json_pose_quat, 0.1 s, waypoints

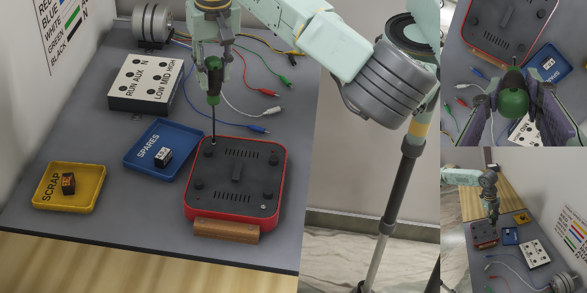R 595 -22 222, 0 0 -100, 97 23 0, 31. Base. Camera 659 885 886, -6 -73 -68, -100 8 0
{"arm": {"position": [0.595, -0.022, 0.222], "rotation": [0.000, 0.621, 0.784, 0.000], "gripper": 0.031}, "base": [0.000, 0.000, 0.000]}

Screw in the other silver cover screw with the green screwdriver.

{"arm": {"position": [0.594, -0.020, 0.218], "rotation": [0.002, 0.850, 0.526, -0.002], "gripper": 0.001}}
